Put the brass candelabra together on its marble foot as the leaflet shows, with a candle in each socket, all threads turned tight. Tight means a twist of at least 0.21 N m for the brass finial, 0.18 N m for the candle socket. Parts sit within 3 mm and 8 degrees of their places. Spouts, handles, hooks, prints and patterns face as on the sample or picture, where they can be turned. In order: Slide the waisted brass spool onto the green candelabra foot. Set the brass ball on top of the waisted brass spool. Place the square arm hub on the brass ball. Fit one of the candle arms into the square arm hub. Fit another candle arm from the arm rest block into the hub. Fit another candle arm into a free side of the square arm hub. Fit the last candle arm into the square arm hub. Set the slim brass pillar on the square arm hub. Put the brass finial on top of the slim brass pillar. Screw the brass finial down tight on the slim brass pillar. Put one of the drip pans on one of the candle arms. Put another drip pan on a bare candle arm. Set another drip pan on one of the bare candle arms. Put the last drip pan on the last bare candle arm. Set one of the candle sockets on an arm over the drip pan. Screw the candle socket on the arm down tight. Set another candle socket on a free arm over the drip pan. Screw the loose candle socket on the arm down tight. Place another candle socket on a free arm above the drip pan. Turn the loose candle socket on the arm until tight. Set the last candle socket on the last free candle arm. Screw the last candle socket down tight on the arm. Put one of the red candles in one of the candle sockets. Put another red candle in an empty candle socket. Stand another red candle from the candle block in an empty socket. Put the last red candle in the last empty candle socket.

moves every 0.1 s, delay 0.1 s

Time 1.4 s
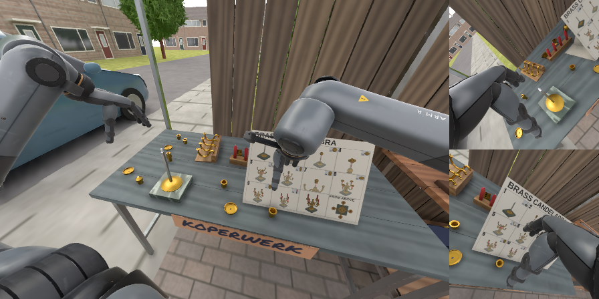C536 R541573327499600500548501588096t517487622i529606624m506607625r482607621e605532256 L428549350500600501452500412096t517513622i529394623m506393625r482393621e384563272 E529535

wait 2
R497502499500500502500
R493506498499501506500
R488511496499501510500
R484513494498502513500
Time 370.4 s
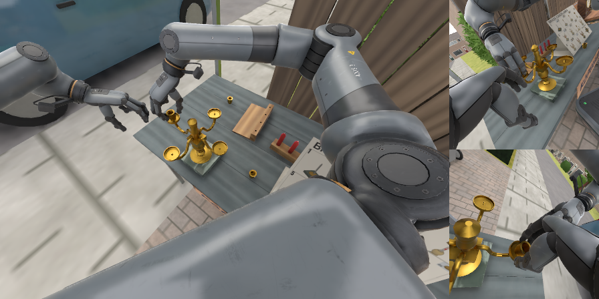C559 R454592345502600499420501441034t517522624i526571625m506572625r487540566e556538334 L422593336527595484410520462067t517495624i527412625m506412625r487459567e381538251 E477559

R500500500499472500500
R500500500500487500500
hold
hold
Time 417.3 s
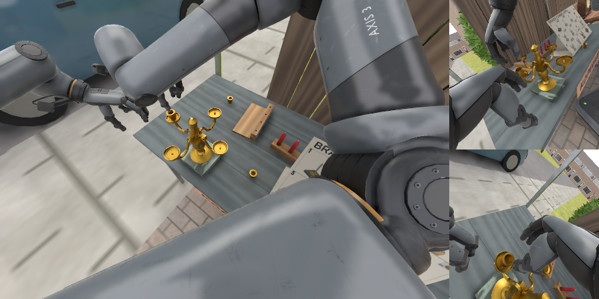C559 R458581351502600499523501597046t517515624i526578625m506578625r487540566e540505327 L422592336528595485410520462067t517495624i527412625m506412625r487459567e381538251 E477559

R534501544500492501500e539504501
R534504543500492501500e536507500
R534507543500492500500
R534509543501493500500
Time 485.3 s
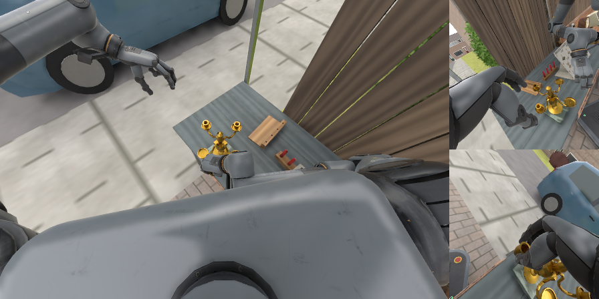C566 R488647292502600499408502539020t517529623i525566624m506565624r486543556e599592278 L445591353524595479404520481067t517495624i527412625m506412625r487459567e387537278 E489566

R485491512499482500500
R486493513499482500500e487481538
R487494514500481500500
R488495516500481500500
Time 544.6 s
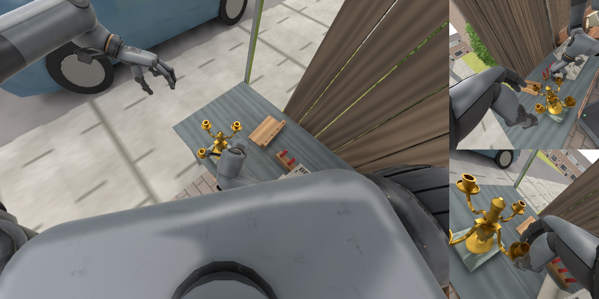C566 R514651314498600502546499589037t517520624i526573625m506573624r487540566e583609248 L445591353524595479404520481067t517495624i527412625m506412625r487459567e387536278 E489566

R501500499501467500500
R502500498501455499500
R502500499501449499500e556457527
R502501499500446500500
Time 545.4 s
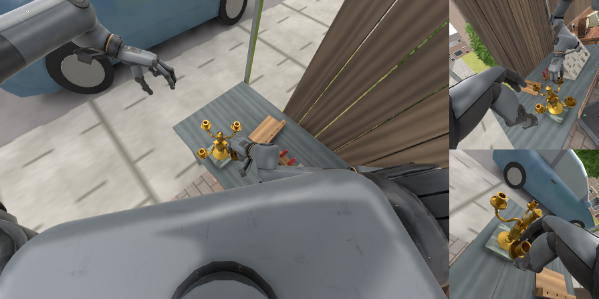C566 R514651313498600502433497574037t517520624i526573625m506573624r487540566e614579268 L445591352524595479404520481067t517495624i527412625m506412625r487459567e387536278 E489566

R502499502500457499500
R502499502500460499500e491461545
R502499502500464499500e487468538
R501499501500466500500
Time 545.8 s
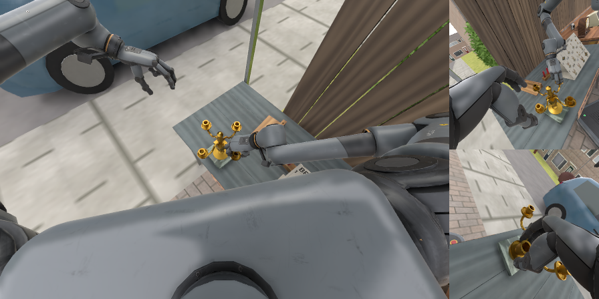C566 R515651313498600503401498517037t517520624i526573625m506573624r487540566e614560288 L445590352524595479404520481067t517495624i527412625m506412625r487459567e387536278 E489566

R500499501501467499500e475467542
R501499502501468498500
R500499500500468498500e478489525
R500499500500469499500
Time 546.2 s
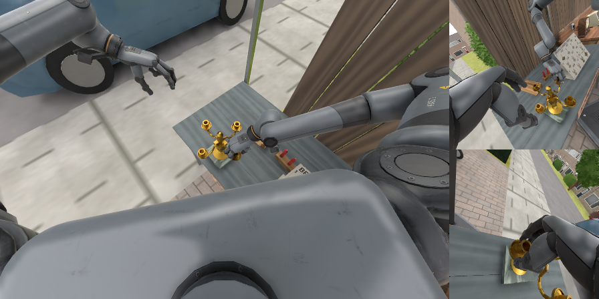C566 R515651314498600504405499469037t517520624i526573625m506573624r487540566e605548304 L445591352524595479404520481067t517495624i527412625m506412625r487459567e387536278 E489566

R500499499500466499500
R500499500501457498500
R499499500501449498500e465509524
R498500501501445497500
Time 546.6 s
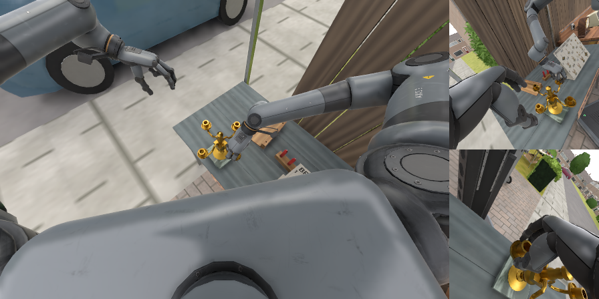C566 R515651314497600504434501425037t517520624i526573625m506573624r487540566e597550311 L445591353524595479404520481067t517495624i527412625m506412625r487459567e387537278 E489566

R498499502501445497500e458505523
R498499501502445497500
R499499500502445497500e458500517
R500500500502445497500
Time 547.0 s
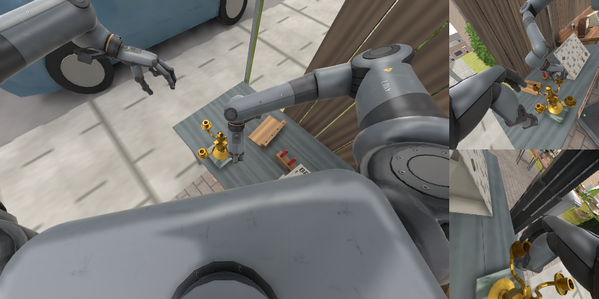C566 R515651314496600503509504400037t517520624i526573625m506573624r487540566e581552320 L445591352524595479404520481067t517495624i527412625m506412625r487459567e388536278 E489566

R500500500502445498500
R500500500502445498500e468496508
R499499500503448498500
R499499500503454498500
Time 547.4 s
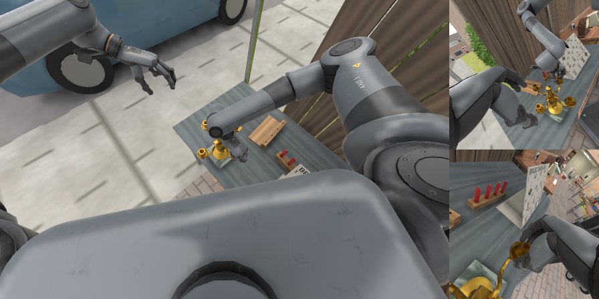C566 R514651314496600502579505438037t517520624i526573625m506573624r487540566e566551325 L445591352524595479404520481067t517495624i527412625m506412625r487459567e387536278 E489566

R499500499502465498500
R500500500501482499500
hold
R501500501500500500500
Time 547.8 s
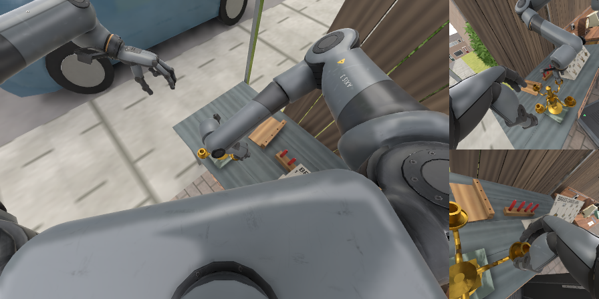C566 R514651314496600503599504485037t517520624i526573625m506573624r487540566e560549326 L445591353524595479404520481067t517495624i527412625m506412625r487459567e387536278 E489566

R500500500
Rt500506499i500496500m500496500
Ri500495500
Ri500495500m500496500
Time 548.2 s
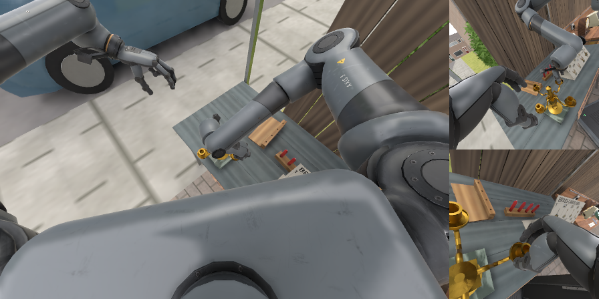C566 R514651314496600503599504485035t517521624i526572625m506573624r487540566e559549326 L445591352524595479404520481067t517495624i527412625m506412625r487459567e387536278 E489566

Rt500503500i500495500m500496500
Rt500503500i500495500m500496500
Ri500495500m500496500
Rt500498500i500495500m500496500
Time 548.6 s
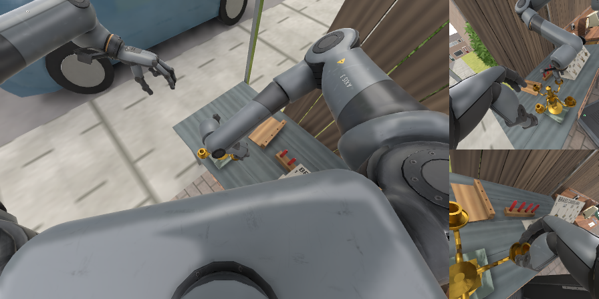C566 R514651314496600503599504485024t517526623i525566625m506567624r487540566e559549326 L445591352524595479404520481067t517495624i527412625m506412625r487459567e387536278 E489566

Ri500495500m500501500
Rt500502500i500499500m500499500
Rt500507499i500498499m500498499r500501499
Rt501508499m500497499r500500497
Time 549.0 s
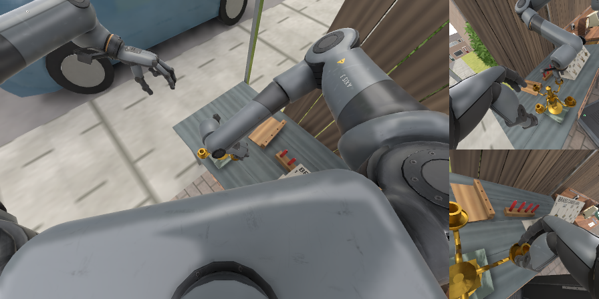C566 R514651314496600503599504485022t517525623i525562625m506566625r487540566e559549326 L445591352524595479404520481067t517495624i527412625m506412625r487459567e387536278 E489566

Rt501505499
R500500500500506500500t501506499i500497499m500497499r500500497
R501500500500521501500r500500497e507501499
R501500500499537501500i500496499m500496499r500500497
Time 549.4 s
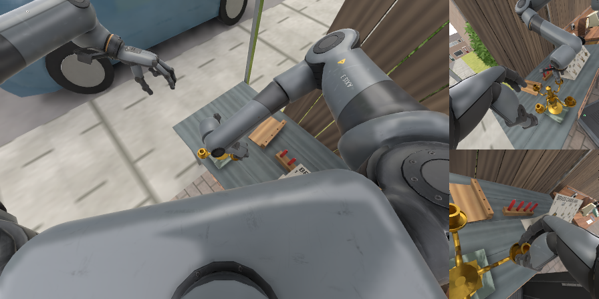C566 R514651314496600503597504478021t517527623i525562625m506566624r487540563e560549326 L445591352524595479404520481067t517495624i527412625m506412625r487459567e387536278 E489566

R501500499498548502500t501508499i500495499m500495499r500500497
R501499500498554502500t501509498m500495498r500500497
R501500500498556502500t501510498i500495498m500494498e532503492
R501500500498556502500t502509498r500501498
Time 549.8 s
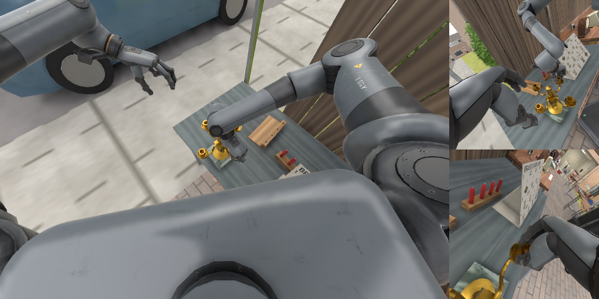C566 R514651314497600503559505419020t516528623i525562625m506566625r487540559e569552324 L445591352524595479404520481067t517495624i527412625m506412625r487459567e387537278 E489566

R500500500498556503500
R500500500499557503500r500501499e543497482
R501501501499557502500
R501501501499556502500r500501499e540491478
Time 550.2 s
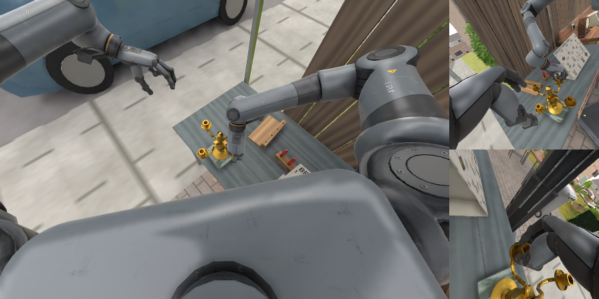C566 R515651313497600504479503402020t517528623i525562624m506566624r487541557e585552318 L445591353524595479404520481067t517495624i527412625m506412625r487459567e387537278 E489566

R500501501499556503500
R500500501499553503500
R500501501499545503500
R499501500499537502500
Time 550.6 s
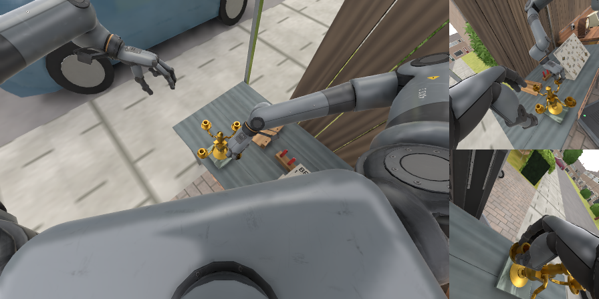C566 R515651314498600504416501446020t517528623i525562624m506565624r487542557e600548309 L445590353524595479404520481067t517495624i527412625m506412625r487459567e387537278 E489566

R499501499499533502500e522510475
R499501499500533502500
R499501499500533502500
R499500498500534502500
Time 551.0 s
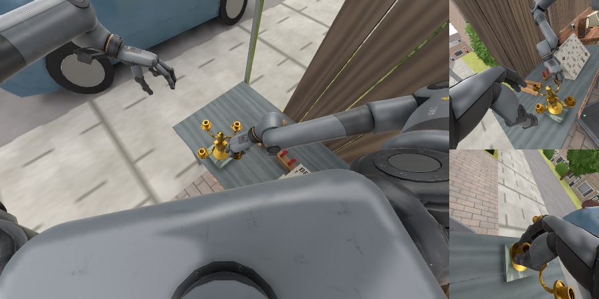C566 R515651313498600503400499494020t517528623i525562624m506565624r487542557e610552298 L445591352524595479404520481067t517495624i527412625m506412625r487459567e387536278 E489566

R499501499500536502500
R499501499500538501500
R500501499499543501500
R500501500499551502500
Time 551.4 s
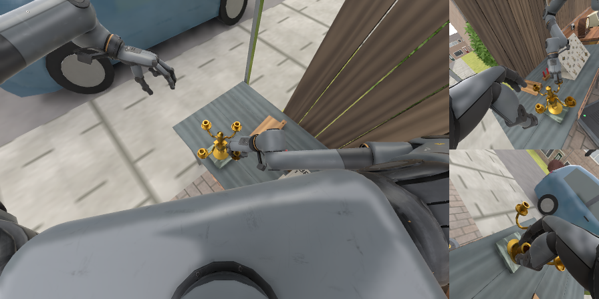C566 R514651313498600502411497546020t517528623i525562624m506565625r487542557e616569277 L445591352524595479404520481067t517495624i527412625m506412625r487459567e387536278 E489566

R501500500500556502500
R501500500500558501500
R501500500499557501500e448552450
R501500500499557501500
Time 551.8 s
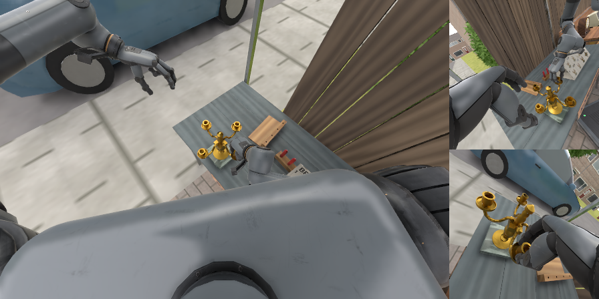C566 R514651314496600502472497596020t517529623i525563624m506566625r487542557e606593251 L445591352524595479404520481067t517495624i527412625m506412625r487459567e387536278 E489566

R500500500499552500500e439535472
R500499499499545500500
R501499498500530500500
R501500498500513500500
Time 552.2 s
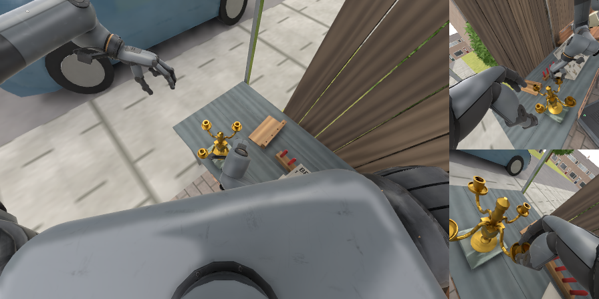C566 R514651314496600503541499591020t517528623i525563624m506566625r487542557e582608238 L445591352524595479404520481067t517495624i527412625m506412625r487459567e388536278 E489566

hold
hold
R502499499500498499500t500505498i500496499m500496498
R501499498500494499500t500501500i500499500m500499500
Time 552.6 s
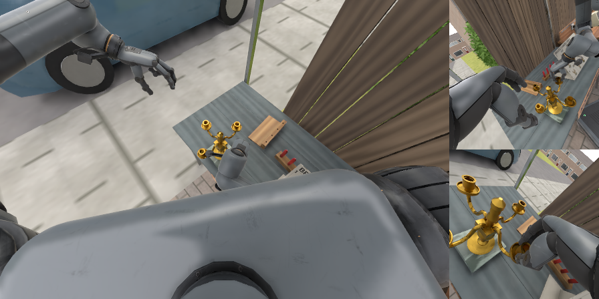C566 R514651314496600503546499589020t518528623i525563624m506566625r487542557e577610237 L445591352524595479404520481067t517495624i527412625m506412625r487459567e387536278 E489566

R501500498500484499500t500499500i500501500m500501500
R502500498500471498500t500499500i500501500m500502500e537486511
R502500498501458498500t499498500i500502500m500502500
R502500499501450498500t499498500i500502500m500503500e559466528
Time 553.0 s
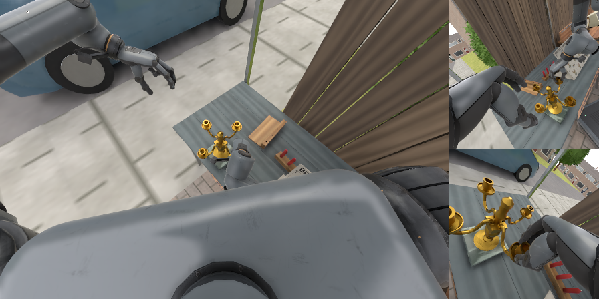C566 R514651314497600503517498598024t518527623i525566625m506567625r487542557e586607239 L445591353524595479404520481067t517495624i527412625m506412625r487459567e388536278 E489566

R501500499501446498500t499495500i501505500m500504500r500499502
R501500499501445498500t500496500i501506499r500499505
R500499499501445498500t500497500r500498507e541446555
R500499499501446499500i500502500r500499506
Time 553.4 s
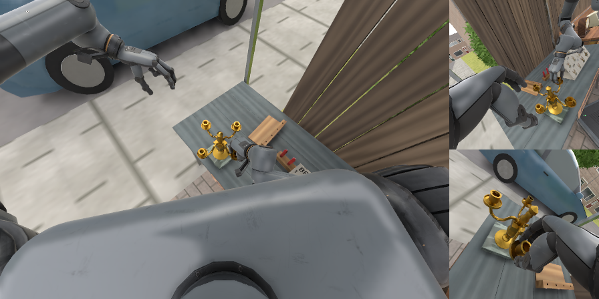C566 R514652313498600503443497582033t517522623i526571624m506571625r487541560e608591253 L445591352524595479404520481067t517495624i527412625m506412625r487459567e387536278 E489566

R501499500501449499500r500500505
R502499501501454499500r500500503
R502499502501458499500i500499500e495455554
R502499502501461499500
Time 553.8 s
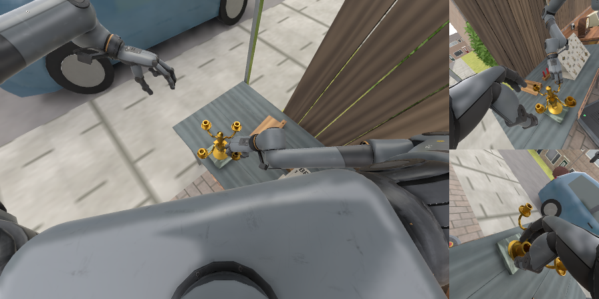C566 R514651313498600504403497524034t517522623i526572625m506572625r487540566e616568279 L445591352524595479404520481067t517495624i527412625m506412625r487459567e387536278 E489566

R501498501501463499500e480460550
R501499502501464498500e476466545
R501499501500463498500
R500499500500459498500
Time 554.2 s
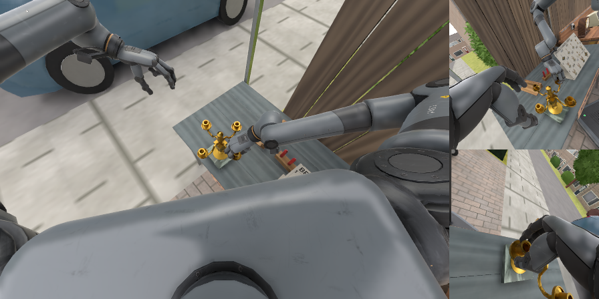C566 R515651314498600505404499471034t517522623i526572625m506572625r487540566e609552299 L445590352524595479404520481067t517495624i527412625m506412625r487459567e387536278 E489566

R499498499501452498500
R499498499501446498500
R499498500500444498500
R498499500500445498500
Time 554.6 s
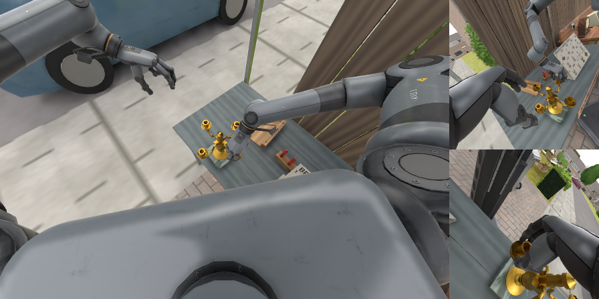C566 R515651314497600505446502416034t517522623i526572625m506572625r487540566e597551310 L445590352524595479404520481067t517495624i527412625m506412625r487459567e387536278 E489566

R498499500501445497500e458505523
R498499500502444497500
R498499500502444498500
R499499499501445498500e461498514
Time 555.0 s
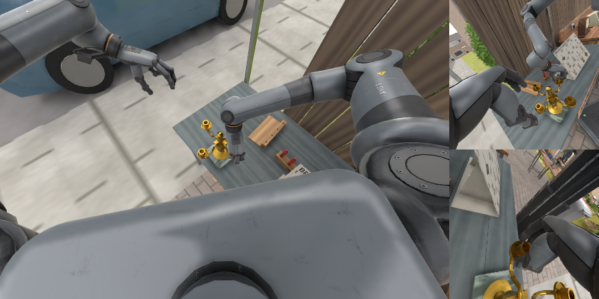C566 R515651314496600504523505403034t517522623i526572625m506572625r487540566e581554319 L445591352524595479404520481067t517495624i527412625m506412625r487459567e387536278 E489566

R499499499501445497500
R499499499501449497500
R499499499501455498500
R499499500501468498500
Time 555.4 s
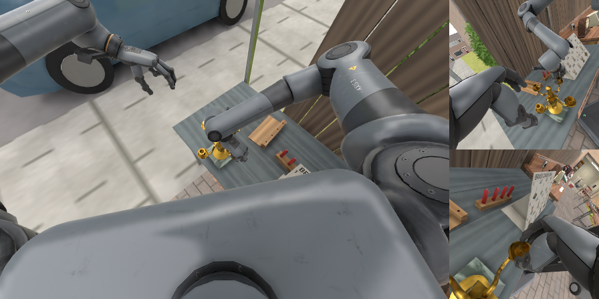C566 R514651314496600502584504446034t517522623i526572625m506572625r487540566e567554324 L445591352524595479404520481067t517495624i527412625m506412625r487459567e387536278 E489566

R500499499501485499500
hold
R501500500
R500500500500500500500
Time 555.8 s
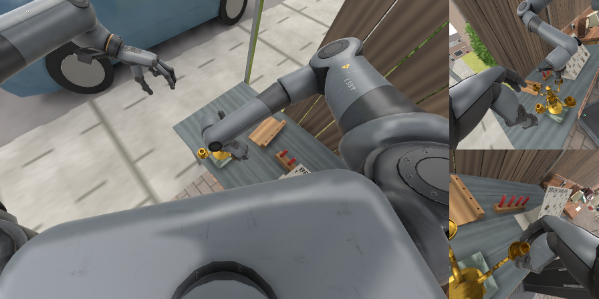C566 R514651314497600503593504465034t517522623i526572625m506572625r487540566e563553325 L445591352524595479404520481067t517495624i527412625m506412625r487459567e387536278 E489566

R500500500t500505500i500495500m500494500
hold
Ri500495500m500494500
Rt500504500i500495500m500494500
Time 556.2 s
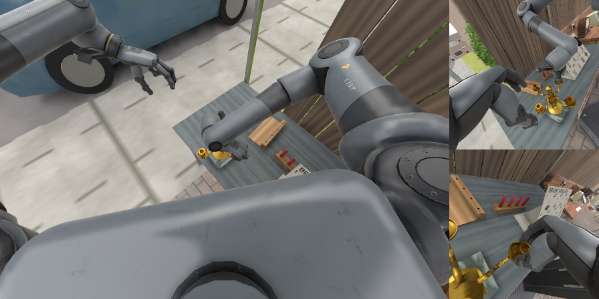C566 R514651314497600503593504465025t517526623i525568625m506567625r487540566e563553325 L445591352524595479404520481067t517495624i527412625m506412625r487459567e387536278 E489566

Ri500495500m500499499
Rt500499500i500499500m500498499
Rt500503499i500499499m500497498
Rt500507498i500498499m500495499r500500497
R500500500500509500500
R500500500499524501500i500497500r500500497
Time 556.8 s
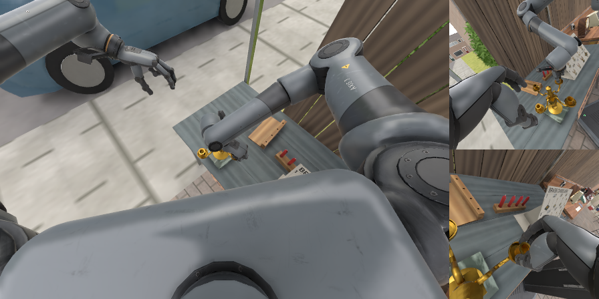C566 R514651314497600503593504463021t517527623i525565624m506565625r487540565e563553325 L445591352524595479404520481067t517495624i527412625m506412625r487459567e387536278 E489566

R501500500498539502500t501506499i500497499r500500497e519502496
R502500501497550502500r500500497
R502501501497555502500t502507499i500497499m500495498r500500497
R502501501498556502500t502509498m500494498r500500497e538501487
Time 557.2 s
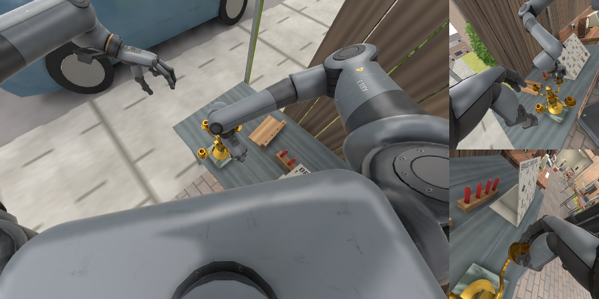C566 R514651314496600502555503417021t516527623i525565624m506565625r487540561e571554323 L445591352524595479404520481067t517495624i527412625m506412625r487459567e387536278 E489566

R502500500498556502500i500496499
R501500500498556502500r500501498
R501501500498557502500e541494479
R501501500498557502500r500501499
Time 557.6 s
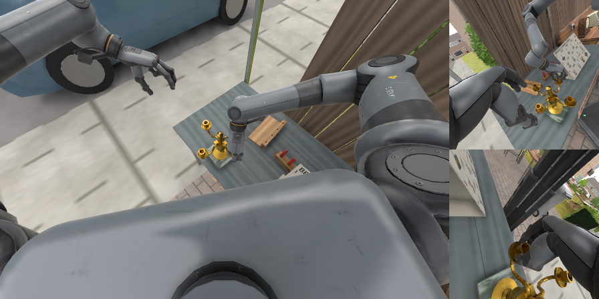C566 R515651314496600502476501403020t517528623i525565624m506565625r487541558e587555316 L445591352524595479404520481067t517495624i527412625m506412625r487459567e387537278 E489566

R501500500499555502500
R502501500499552501500r500501499
R501501500499548501500e526490478
R500501499499541502500
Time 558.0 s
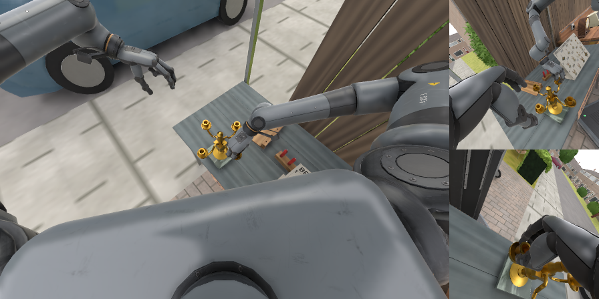C566 R515651314498600503414499449020t517528623i525565624m506565625r487542557e602551307 L445590353524595479404520481067t517495624i527412625m506412625r487459567e387536278 E489566

R499500498499534502500e522512472
R500500498499532502500
R500501498499534502500
R500501498499535501500
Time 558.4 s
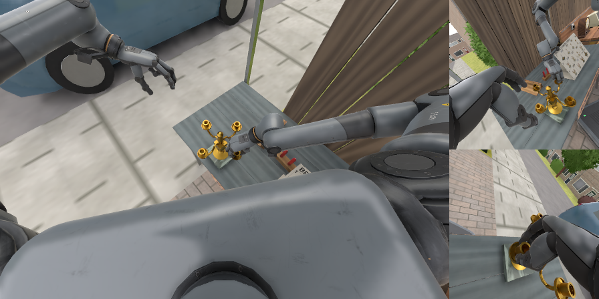C566 R515651314497600502400497499020t517528623i525565624m506564625r487542557e611555295 L445591352524595479404520481067t517495624i527412625m506412625r487459567e387536278 E489566

R499501498499538501500
R499501498499542501500
R500501499499545501500
R500501499499550501500
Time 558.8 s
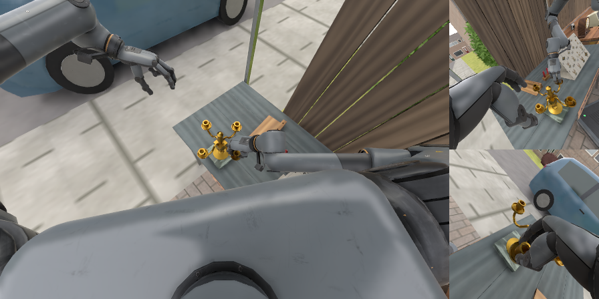C566 R514651313497600500416497554020t517528623i525565624m506564625r487542557e616572273 L445591352524595479404520481067t517495624i527412625m506412625r487459567e387536278 E489566

R500500500499555501500
R500500500499558500500
R500500500499558500500
R499500500499557500500e434541463
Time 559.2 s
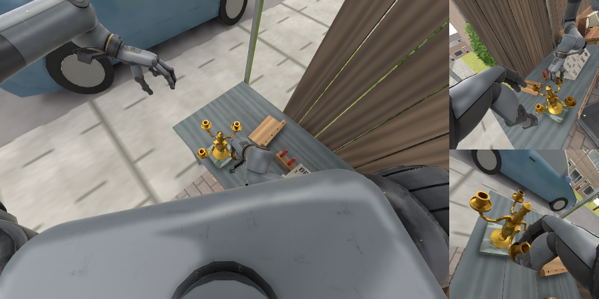C566 R514651314496600500480499598020t517528623i525565624m506564625r487542557e603596248 L445590353524595479404520481067t517495624i527412625m506412625r487459567e387536278 E489566

R499500500499555500500
R499500500499549500500
R499500500499540500500e447515493
R499499500499523500500
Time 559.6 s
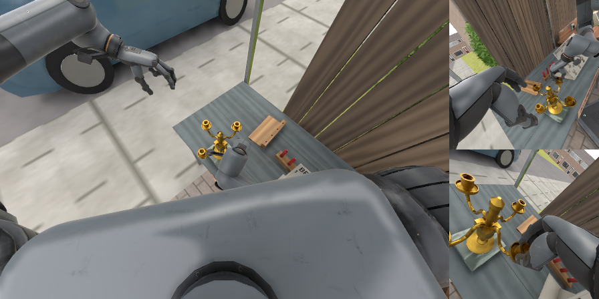C566 R515651314496600501553501585020t517528623i525565624m506564625r487542557e576610235 L445591353524595479404520481067t517495624i527412625m506412625r487459567e387536278 E489566

hold
R500500500500501500500
Rt501506499i500498500m500496499r500501500
Rt501504499m500497499
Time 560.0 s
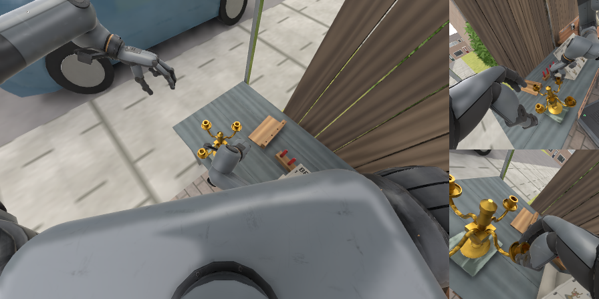C566 R514651314496600501564502577020t517528623i525565624m506564625r487542557e568612235 L445591352524595479404520481067t517495624i527412625m506412625r487459567e387536278 E489566

R500500500500498500500t500501500i500499500m500499500r500499500
R500500500500493500500t500499500i500500499m500501500r500499500
R500500500501481500500t500499500i500501500
R501501499501469499500t500498500i500502500m500502500
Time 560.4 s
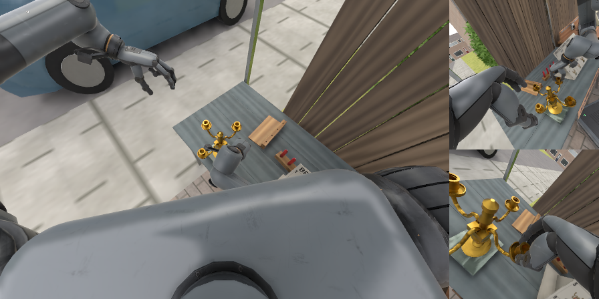C566 R514651314496600501557501582023t517526623i525566624m506566625r487542557e570611235 L445591352524595479404520481067t517495624i527412625m506412625r487459567e388537278 E489566

R502500499502457499500t500498500i500503500m500502500e557481513
R501500499502448499500t500496500i500505500m500506500r500500502
R501500499502444499500t500497500m500505499r500499505
R501500500501444499500r500499505e561455541
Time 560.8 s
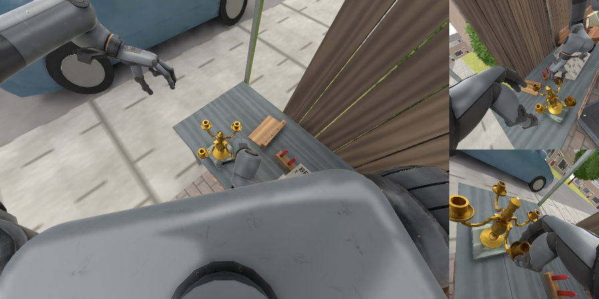C566 R514651314497600502494498600030t517523623i526570624m506570625r487542558e591604240 L445590353524595479404520481067t517495624i527412625m506412625r487459567e387536278 E489566

R501499500501444499500r500499506
R501499500501444499500i500501500r500499505
R501499500501447500500
R502499502501450500500r500500502
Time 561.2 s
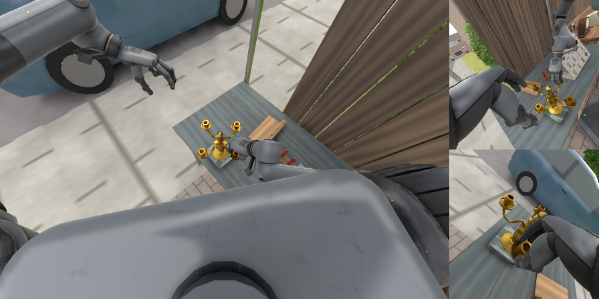C566 R514652313498600502422497563033t517522623i526572624m506572624r487540565e613584260 L445591352524595479404520481067t517495624i527412625m506412625r487459567e387536278 E489566

R502499502501455500500e502450560
R501499502501460500500r500500501
R500499501501462500500
R501499502501463499500e479464548
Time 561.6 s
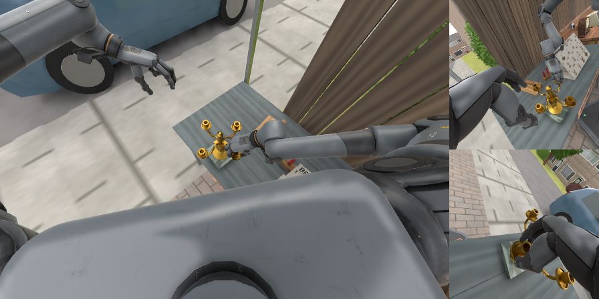C566 R515651313497600503400497504033t517522623i526572624m506572624r487540566e615563285 L445590352524595479404520481067t517495624i527412625m506412625r487459567e387536278 E489566

R501499502501464498500
R500499501501460498500
R499499500501453499500
R498498500500447499500
